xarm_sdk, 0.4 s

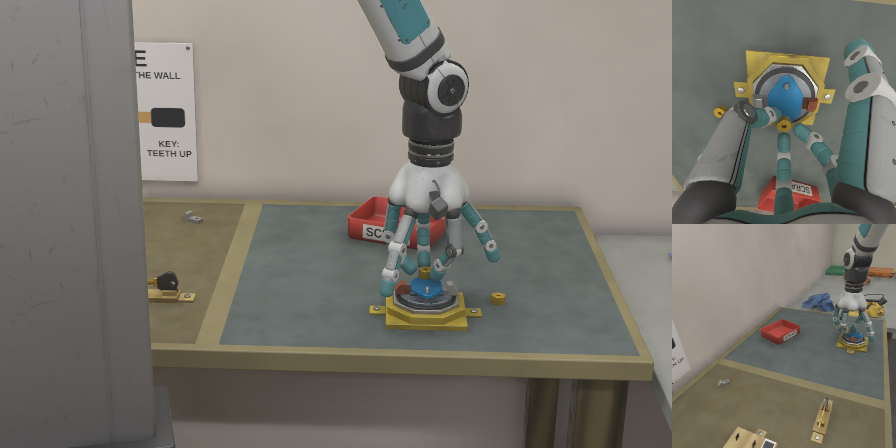R 240 -518 59, 0 0 -100, 90 43 0, 24, tips 0 -20 147, 96 -31 141, 12 16 147, -12 16 147, -96 -31 142. Camera -1098 -96 647, 91 -20 -35, -21 -98 1
arm.set_servo_cartesian([240.0, -518.1, 59.2, 179.8, 0.0, 115.7])
arm.set_gripper_position(128)
arm.move_thumb(0.0, -19.7, 146.6)
arm.move_index(95.6, -31.1, 141.5)
arm.move_middle(12.1, 16.0, 146.6)
arm.move_ring(-11.8, 16.2, 147.1)
arm.move_little(-96.3, -31.0, 141.7)

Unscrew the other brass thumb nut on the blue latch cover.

arm.set_servo_cartesian([239.8, -518.1, 59.4, 179.9, -0.1, 67.3])
arm.set_gripper_position(133)
arm.move_thumb(0.0, -20.4, 146.6)
arm.move_index(111.7, -36.0, 129.7)
arm.move_middle(12.1, 16.3, 146.6)
arm.move_ring(-11.9, 16.2, 147.1)
arm.move_little(-111.0, -36.2, 130.5)
